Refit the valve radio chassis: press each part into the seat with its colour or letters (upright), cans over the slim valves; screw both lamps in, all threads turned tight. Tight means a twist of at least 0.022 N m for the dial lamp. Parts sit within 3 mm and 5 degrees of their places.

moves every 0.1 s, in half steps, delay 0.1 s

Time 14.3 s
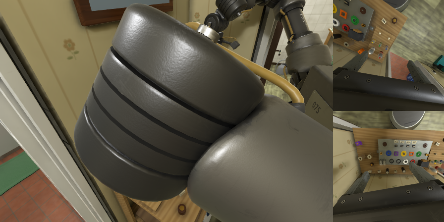C535 R549575423500600500467500406110e610497435 L476591330500600500467500406110e498514272

hold
R500496500 L500496500
R500486500e500486500 L500486500e500486500
R500472500e500472500 L500472500e500472500
R501458499e500460500 L501458499e500460500
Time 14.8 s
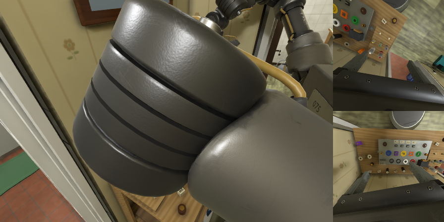C535 R549574423500600500467500406110e610496435 L476590330500600500467500406110e498513273

R501448499e502454496 L500450497e503454500
R500448500e502452496 L499448499e503452500
R500454500e499456499 L500454500e501456501
R500460500e500458500 L500460500e500458500
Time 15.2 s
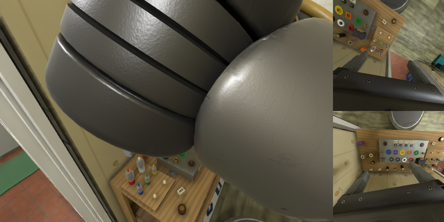C535 R549564423500600500467500406110e611487435 L475580330500600500467500406110e498504273

R500458500e500458500 L500458500e500458500
R501458499e500458500 L500458500e500458500
R501458499e500458500 L501458499e500458500
R500458497e499458501 L501458499e500458500
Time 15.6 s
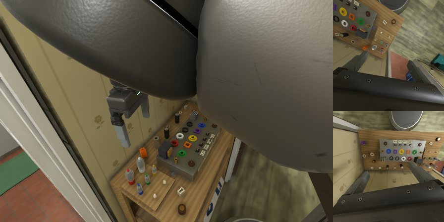C535 R549554423500600500467500406110e611478435 L475570330500600500467500406110e498495273

R499458499e499458501 L501458499e499458499
R500456500e500458500 L500458500e500458500
R500458500e500458500 L500458500e500458500
R500460500e500458500 L500460500e500460500
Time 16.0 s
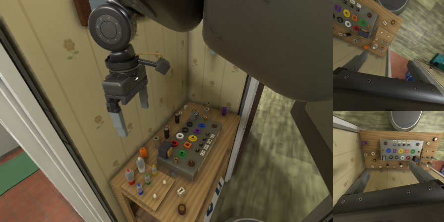C535 R549545423500600500467500406110e610469435 L475561330500600500467500406110e498486273

R500468500e498462504 L500468500e496464498
R500480500e497474505 L500480500e494476500
R500494500
hold
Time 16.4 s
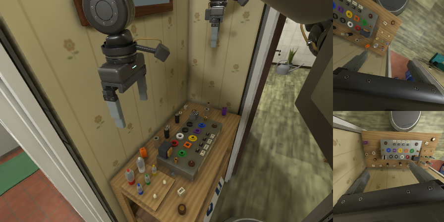C535 R549540423500600500467500406110e610461435 L476555330500600500467500406110e498479273

hold
hold
hold
B500500502
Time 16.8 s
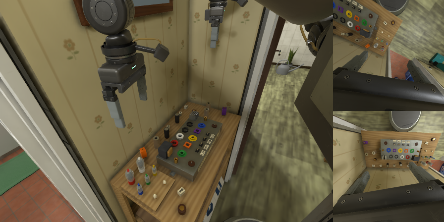C535 R549540423500600500467500406110e610461435 L475556330500600500467500406110e497479273

B500500507
L499500499 B500500516
B500500526
R496498496 B500500535
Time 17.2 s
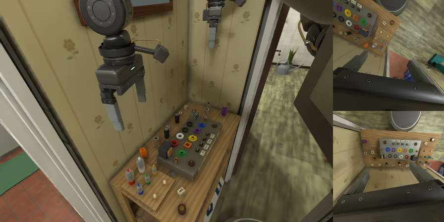C535 R545540421500600500470500405110e607461435 L475555327500600500470500405110e498479270

L497500494 B500500543
B500500551
B500500558
B500500564
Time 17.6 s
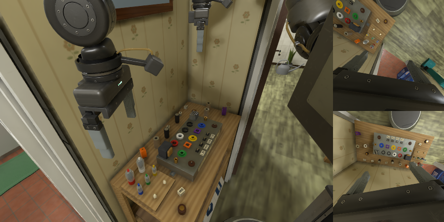C535 R529540410500600500483500401110e590461434 L472556307500600500483500401110e502479256

R500500497 L501500499 B500500569
B500500575
L502500496 B500500578
R500498497 B500500582
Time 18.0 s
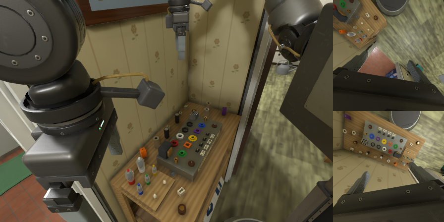C535 R510540394500600500501500400110e564461426 L473556282500600500501500400110e513479235

B500500584
L501498499 B500500585
B500500585
B500500582
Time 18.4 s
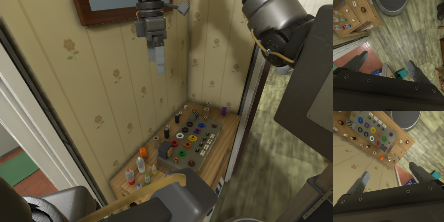C535 R488540362500600500528500404110e534461410 L483556244500600500528500404110e532479212

B500500581
B500500577
B500500573
B500500568
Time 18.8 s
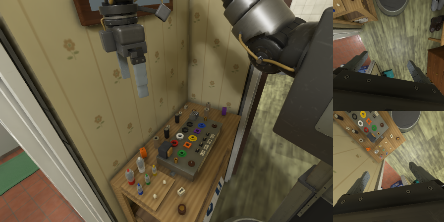C535 R477540331500600500550500413110e510461389 L499556215500600500550500413110e555479196

B500500561
B500500555
R500500503 L500500503 B500500548
B500500540
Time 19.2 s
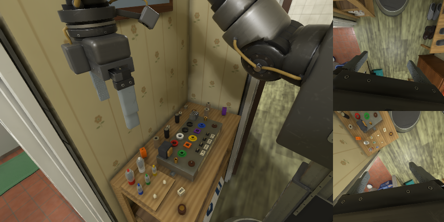C535 R474540307500600500564500423110e495461368 L516556197500600500564500423110e575479187

R500500503 B500500531
L497498503 B500500523
B500500514
R500500506 L498498504 B502500505
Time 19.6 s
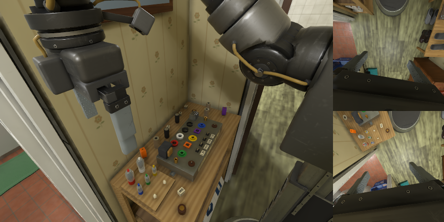C535 R473540295500600500571500429110e489461357 L525556189500600500571500429110e586479184

B511500500
L499500501 B525500499
B540500499
B551500499
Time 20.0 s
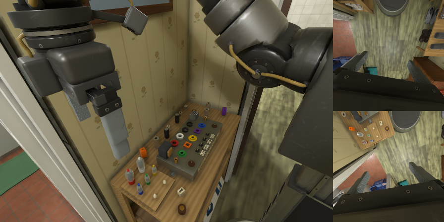C535 R470539292499600499571500430110e485461352 L522554186499600499571500430110e583479180

B556500499
B554500499
B546500500
B534500500
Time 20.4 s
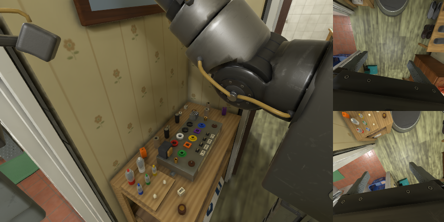C535 R451541273501600501571500429110e469461337 L503557167501600501571500429110e568479165

B518500500
B505500497
B499500491
B499500481
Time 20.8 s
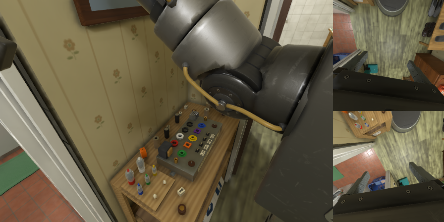C535 R447540269500600500571500429110e463461330 L498556163500600500571500429110e560479158

B500500472
R493502501 L493502501 B500500463
B500500454
R500500503 B500500446
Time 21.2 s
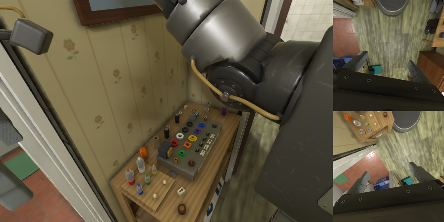C535 R448540282500600500564500423110e468461340 L489556172500600500564500423110e552479161

B500500440
B500500434
R503498503 L501498501 B500500428
B500500423
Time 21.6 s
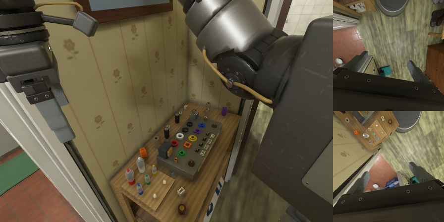C535 R452540308500600500549500413110e481461360 L473555192500600500549500413110e533479168

B500500419
L500500503 B500500417
R503500503 B500500416
B500500416
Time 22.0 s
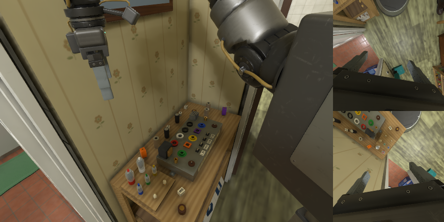C535 R464540339500600500527500404110e504461382 L456556222500600500527500404110e510479184

B500500418
B500500419
B500500422
B500500427
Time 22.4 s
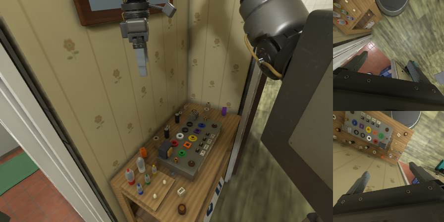C535 R484540367500600500503500400110e533462399 L448556255500600500503500400110e491479206

B500500430
B500500437
R500498497 B500500444
B500500452
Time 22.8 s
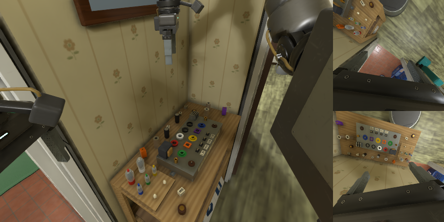C535 R502540384500600500485500401110e560462407 L447556280500600500485500401110e479479227

L499500496 B500500460
B500500469
R497500497 L499500496 B500500478
R497500497 B500500487
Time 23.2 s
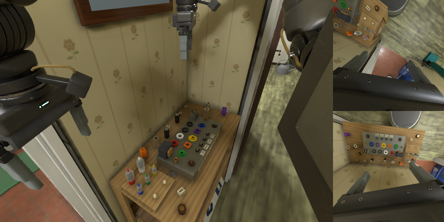C535 R517540394500600500472500404110e577461410 L449555298500600500472500404110e474479240

L499500496
hold
hold
hold
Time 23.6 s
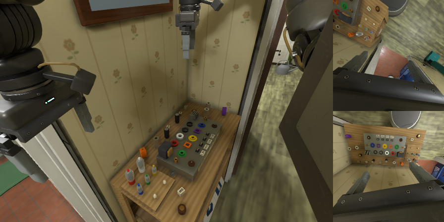C535 R519540395500600500471500404110e580461410 L449556300500600500471500404110e473479243

R500500500
hold
hold
hold
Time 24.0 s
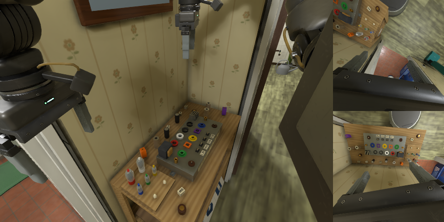C535 R519540395500600500471500404110e580461410 L449555299500600500471500404110e473479243

hold
R500500500
R503500506
R506498516500502503500
R510498526500504506500e526506509
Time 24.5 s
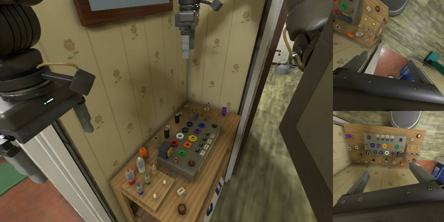C535 R519540395500600500471500404110e580461410 L449556299500600500471500404110e473479243

R515500538498506507500e536508510
R519500545498506507500e540512512
R523502549497508508500e549516515
R527506557498508510500e556522517
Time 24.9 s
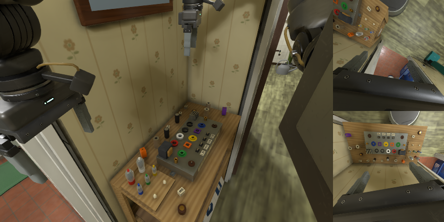C535 R521540402496600499467497406110e587463412 L449556299500600500471500404110e473479243

R532512563497508511500e561528520
R536518564497508511500e563536522
R539526564495508512500e564544523
R541536563494506511500e564552523
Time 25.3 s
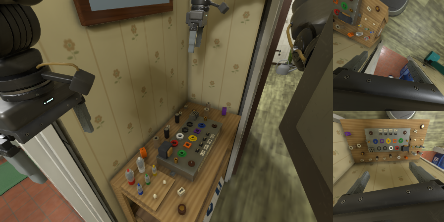C535 R528542415488599496462492408110e599469416 L449555299500600500471500404110e473479242

R541548560492504512500e560560524
R539560556491504511500e558570526
R537570547491502511500e551578527
R531582537492498510500
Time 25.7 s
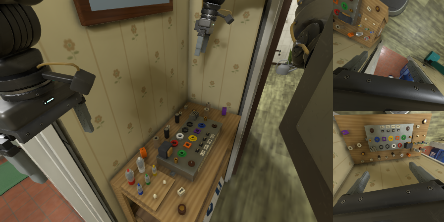C535 R536552428479597491460483410110e612482422 L449555299500600500471500404110e473479242

R520592525490492509500
R509600513490488509500e517592525
R500604503490486507500e504598526
R489606488491482505500e487600525
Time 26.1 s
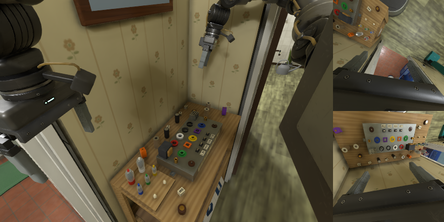C535 R541570434472594482466473410110e619501427 L449555299500600500471500404110e473479242

R477606478494476505500e473590521
R468602467496472504500e459584520
R461596462497468503500
R453586456500466503500e441570515
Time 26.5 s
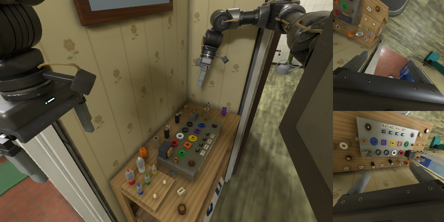C535 R537590431472592473480467408110e614520432 L449556300500600500471500404110e473479243

R451580455504464502500e431560513
R447568456507460502500e423542510
R448558460511458501500e417530507
R452548465513458499500e419516503
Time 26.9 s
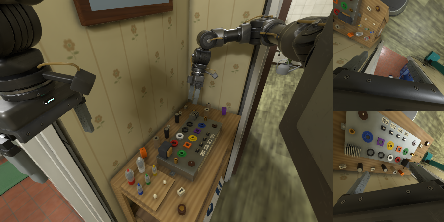C535 R526610421479592467508468406110e600533435 L449556300500600500471500404110e473479242

R455540471516460499500e419512500
R456530481516460499500e419502497
R460524488518460500500e421494496
R465516497520462498500e430482493
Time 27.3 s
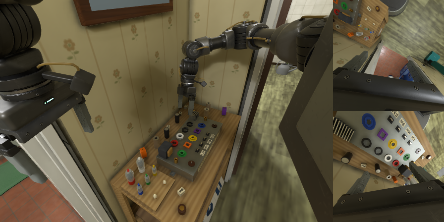C535 R516619415489595471537477410110e582536435 L449555299500600500471500404110e473479242

R469508504521466497500e431476492
R471500510520470498500e444474491
R472496514520472498500e448476490
R478494517519476497500e455476489
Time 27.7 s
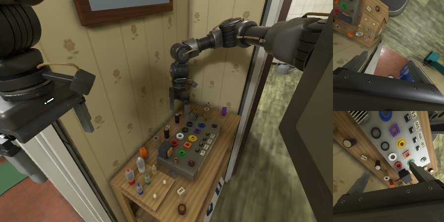C535 R510621415496598482556488418110e568532433 L449556299500600500471500404110e473479243

R481492517517480498500e462474491
R483492518514482498500e468476491
R488492516511486498500e477480489
R492494512510490499500e485488495
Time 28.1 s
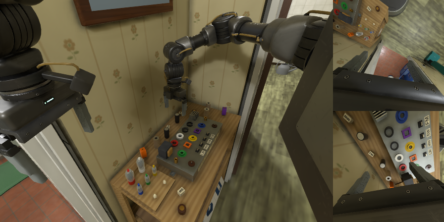C535 R505619419499600495571497429110e560526431 L449555299500600500471500404110e473479243

R495494507506494500500e493490498
R499498501503498500500
hold
hold
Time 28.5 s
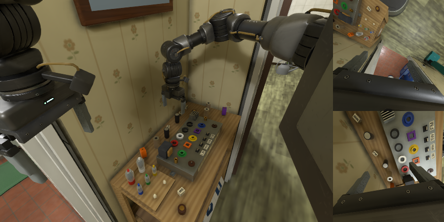C535 R503618421500600500574500433110e558524430 L449555299500600500471500404110e473479243

hold
R495510507500510500460
R492524515499524501460
R487544522497538503460
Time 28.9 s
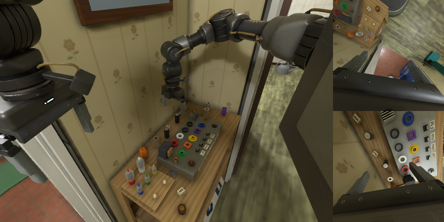C535 R503619421500600500572500431110e558525430 L449556299500600500471500404110e473479242

R483560526497548505460
R481570530497554505460
R481572530497558505464
R481574530498558507500
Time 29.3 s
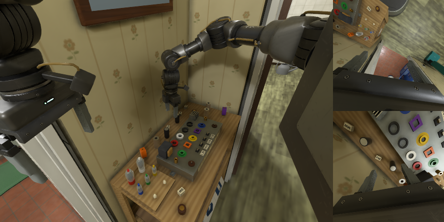C535 R500631426497600498546500411061e556532429 L449556299500600500471500404110e473479242

R482574527500558508500
R484570527500554508500
R485564525501550507500
R486554521500542506500
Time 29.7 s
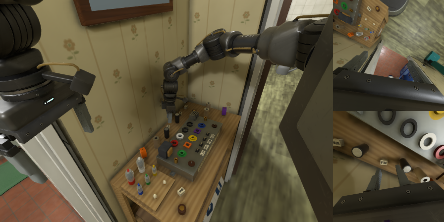C535 R496646432492600499507500400040e553543427 L449556299500600500471500404110e473479242

R491544514501534504500
R495530510501524504500e492518494
R498520504501516501500
hold
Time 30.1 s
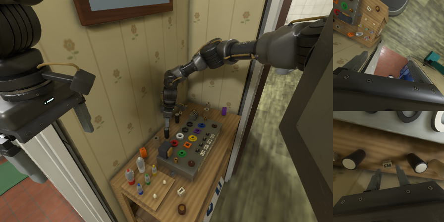C535 R494656436489599502481500402040e550550424 L449556300500600500471500404110e473479242

hold
R501500501
hold
R500502500
